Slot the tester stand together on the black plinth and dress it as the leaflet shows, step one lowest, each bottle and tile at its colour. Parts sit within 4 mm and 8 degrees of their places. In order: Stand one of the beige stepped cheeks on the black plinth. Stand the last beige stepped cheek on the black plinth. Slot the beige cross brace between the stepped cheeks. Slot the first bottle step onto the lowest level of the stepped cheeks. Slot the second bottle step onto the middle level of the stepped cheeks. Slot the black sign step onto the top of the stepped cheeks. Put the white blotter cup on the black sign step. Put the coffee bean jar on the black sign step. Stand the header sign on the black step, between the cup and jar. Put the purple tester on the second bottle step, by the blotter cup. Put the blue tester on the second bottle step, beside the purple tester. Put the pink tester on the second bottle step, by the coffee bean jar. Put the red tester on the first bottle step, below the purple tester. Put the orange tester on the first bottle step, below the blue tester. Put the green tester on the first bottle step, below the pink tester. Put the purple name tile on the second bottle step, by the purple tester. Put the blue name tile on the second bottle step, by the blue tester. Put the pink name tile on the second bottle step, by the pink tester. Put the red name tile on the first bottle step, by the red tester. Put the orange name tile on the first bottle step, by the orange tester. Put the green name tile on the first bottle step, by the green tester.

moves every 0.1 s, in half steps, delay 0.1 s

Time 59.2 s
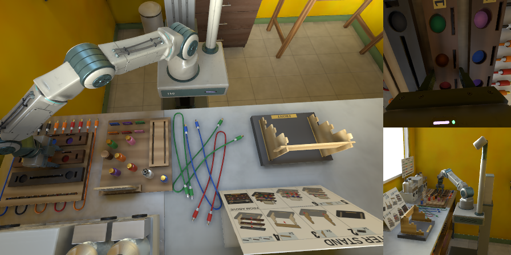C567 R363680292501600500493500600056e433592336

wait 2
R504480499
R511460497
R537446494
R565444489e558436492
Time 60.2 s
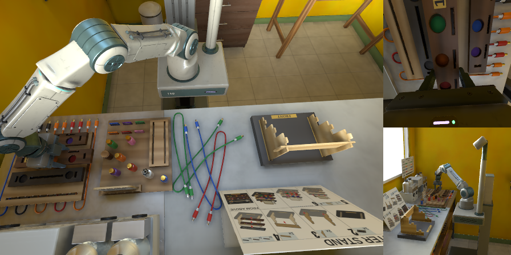C567 R386663288500600500493500600056e452571336

R614472509
R615482518
R614488524
R613490526
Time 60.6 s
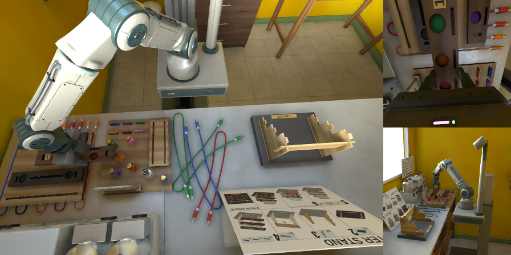C567 R410659291500600500493500600056e468557341

R615492528
R615492528
R615492528
R613492528
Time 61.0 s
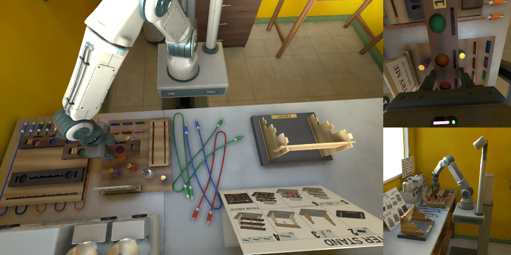C567 R434658297500600500493500600056e482547350

R615492528
R613492528
R613492526
R615492528
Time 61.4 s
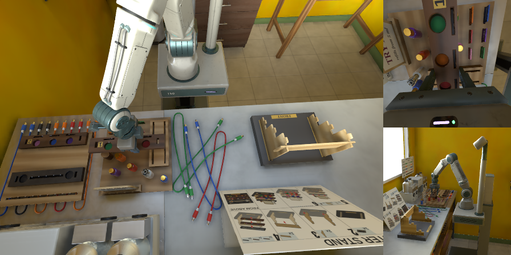C567 R457656303500600500493500600056e492540361

R615492528
R615492528
R613492526501500498500
R613492526
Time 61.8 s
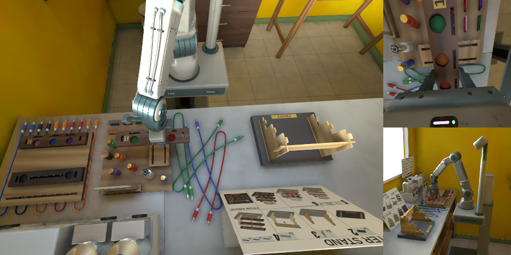C567 R481655309500600500493500600056e498536371

R613492528
R615492528
R615494528
R615492526
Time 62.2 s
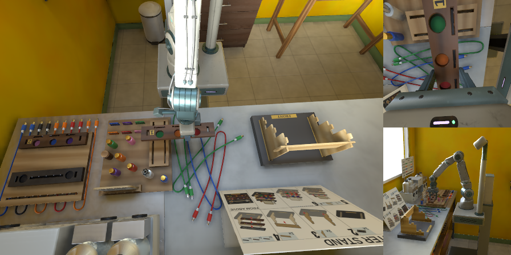C567 R505653314500600500493500600056e502534379

R613492528
R613492528
R615492528
R615492526
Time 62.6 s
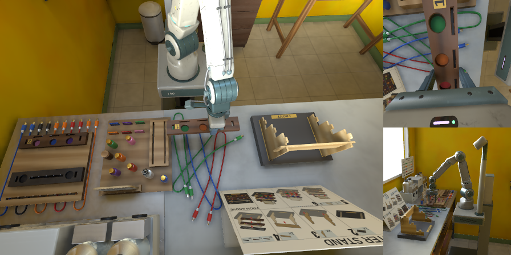C567 R529652320500600501493499600056e507534382

R613492526
R613494528
R615492528
R615492528
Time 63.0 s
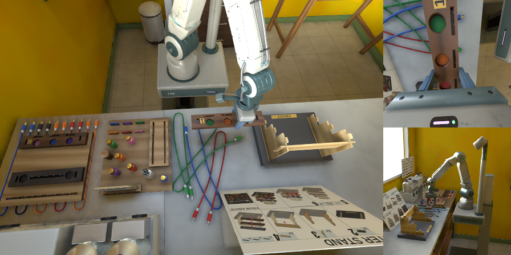C567 R553650326500600501493499600056e514536382

R613492528
R613492528
R613494526
R615496526
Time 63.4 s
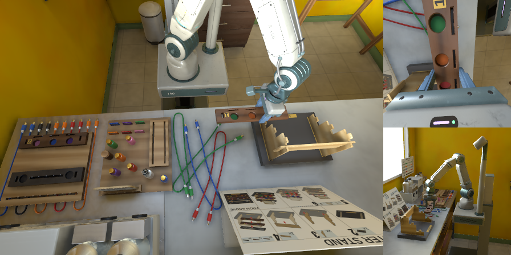C567 R577649332500600501493499600056e525539381

R614502522e567528498
R614510517
R613520511
R610526506
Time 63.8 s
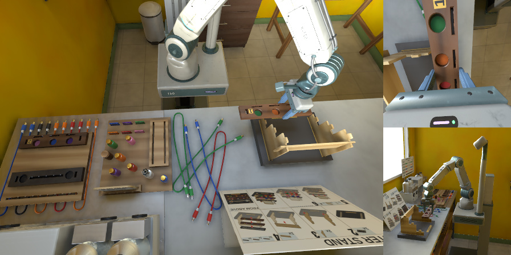C567 R601651335499600501493499600056e540546379

R599528503
R584528503
R559526498
R535526493
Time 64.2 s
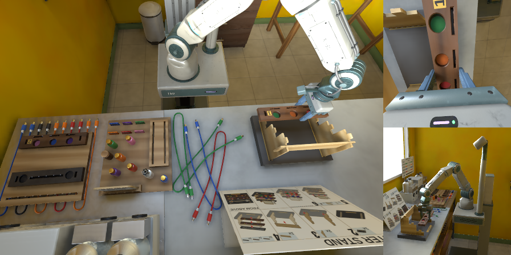C567 R618657336499600501493499600056e553557377

R515526490
R505524489
R502514494
R499504498
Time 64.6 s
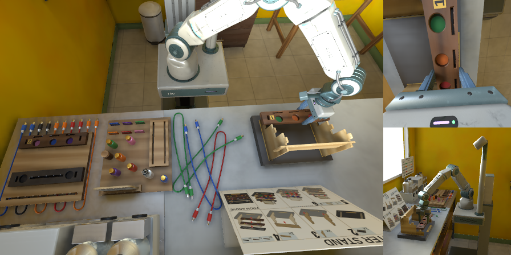C567 R621662334500600501493499600056e556560375

R498500499
hold
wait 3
R501504496
R502510492
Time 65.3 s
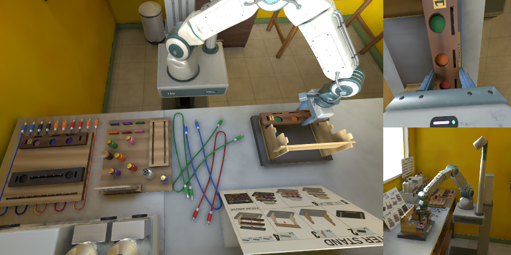C567 R621662334500600501493499600056e556560375

R502514492
R501514496
R498514499
R498516499
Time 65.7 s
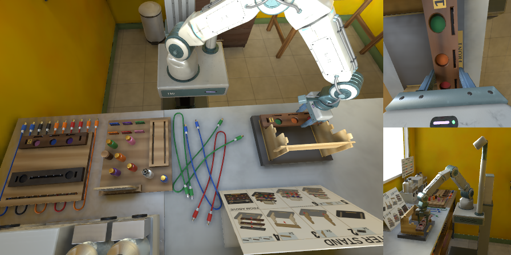C567 R621665333500600501493499600056e557562374

R498518499
R500518500
R500510500
hold
